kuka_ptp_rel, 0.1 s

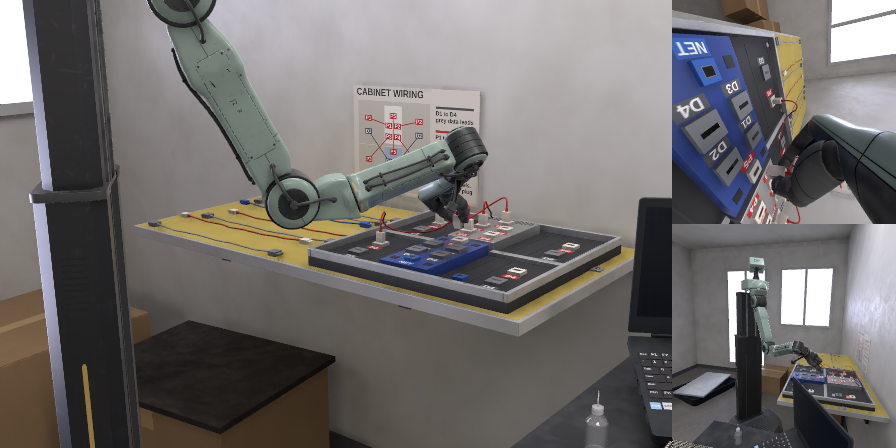R joints -1 20 90 55 -96 -131, 632 193 107, 57 43 -70, -62 79 -1, 4, tips 19 40 148, 21 73 150, 8 54 76, -13 51 68. Torso joints 731. Base. Camera 111 -1481 531, 15 96 -24, 99 -16 -2

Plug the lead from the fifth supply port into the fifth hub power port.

PTP_REL {A1 -0.03, A2 0.08, A3 -0.89, A4 -0.05, A5 0.49, A6 -0.64}
GRIP(0.0)
